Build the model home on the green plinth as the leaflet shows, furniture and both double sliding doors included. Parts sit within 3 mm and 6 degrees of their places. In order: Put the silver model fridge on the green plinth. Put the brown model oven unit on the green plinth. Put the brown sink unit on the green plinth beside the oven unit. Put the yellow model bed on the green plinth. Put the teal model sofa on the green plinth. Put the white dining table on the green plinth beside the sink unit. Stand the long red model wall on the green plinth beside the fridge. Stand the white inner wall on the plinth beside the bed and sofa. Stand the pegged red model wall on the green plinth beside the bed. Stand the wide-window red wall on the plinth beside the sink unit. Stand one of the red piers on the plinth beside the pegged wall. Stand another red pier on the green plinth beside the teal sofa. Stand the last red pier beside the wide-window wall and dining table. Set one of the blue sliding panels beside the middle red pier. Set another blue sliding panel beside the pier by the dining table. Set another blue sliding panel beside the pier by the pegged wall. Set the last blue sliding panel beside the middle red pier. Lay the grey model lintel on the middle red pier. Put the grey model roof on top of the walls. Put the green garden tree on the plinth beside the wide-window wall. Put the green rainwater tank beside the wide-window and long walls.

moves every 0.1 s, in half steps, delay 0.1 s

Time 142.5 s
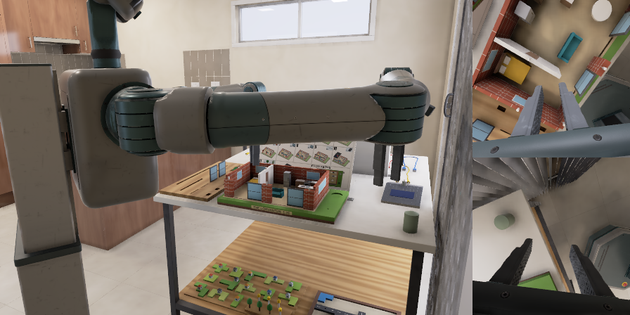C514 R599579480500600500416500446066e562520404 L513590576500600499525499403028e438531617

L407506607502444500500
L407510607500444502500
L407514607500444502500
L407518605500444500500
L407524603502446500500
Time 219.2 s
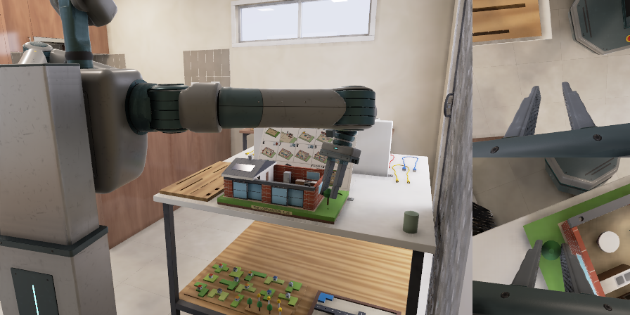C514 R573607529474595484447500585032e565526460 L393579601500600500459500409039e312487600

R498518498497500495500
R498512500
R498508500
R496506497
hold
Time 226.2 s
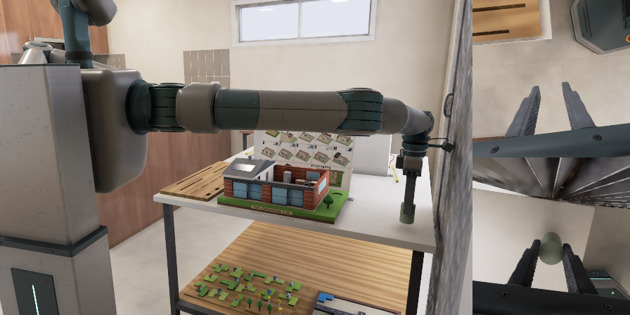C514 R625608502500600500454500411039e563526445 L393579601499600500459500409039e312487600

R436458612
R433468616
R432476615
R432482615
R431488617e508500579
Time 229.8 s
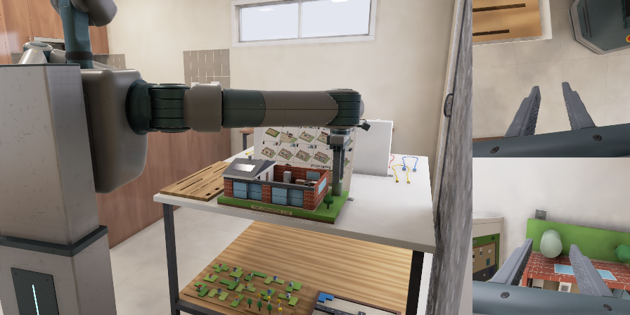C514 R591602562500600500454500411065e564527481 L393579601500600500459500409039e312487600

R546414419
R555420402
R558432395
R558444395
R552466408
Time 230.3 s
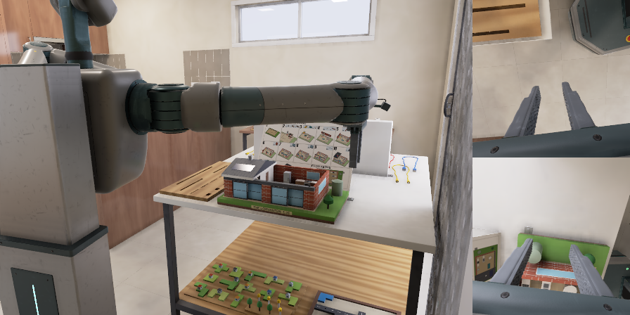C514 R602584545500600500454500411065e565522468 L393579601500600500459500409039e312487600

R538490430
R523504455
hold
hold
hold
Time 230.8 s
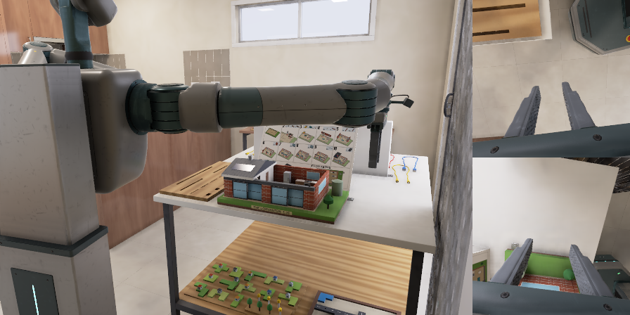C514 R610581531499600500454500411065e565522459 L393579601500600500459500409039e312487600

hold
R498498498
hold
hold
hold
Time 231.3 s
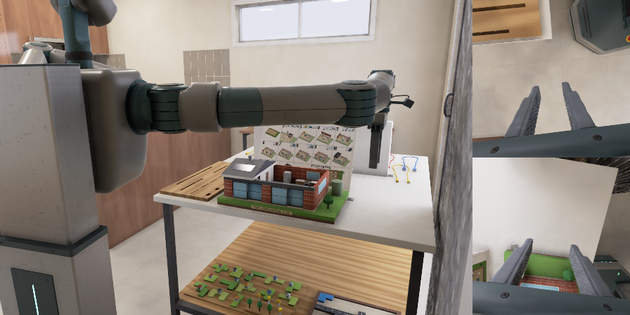C514 R611581530500600500454500411065e565522459 L393579601500600500459500409039e312487600

hold
hold
hold
hold
hold
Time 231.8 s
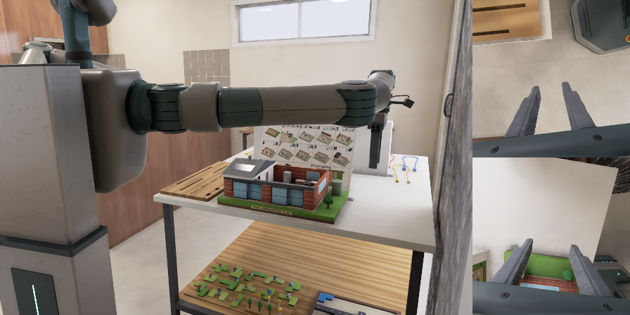C514 R611581531500600500454500411065e565522459 L393579601500600500459500409039e312487600

hold
hold
hold
hold
hold
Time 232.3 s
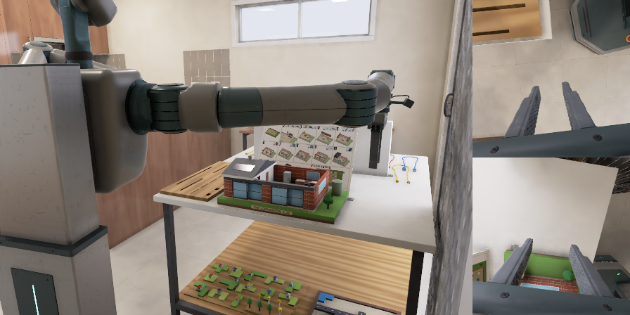C514 R611581531500600500454500411065e565522459 L393579601500600500459500409039e312487600

done
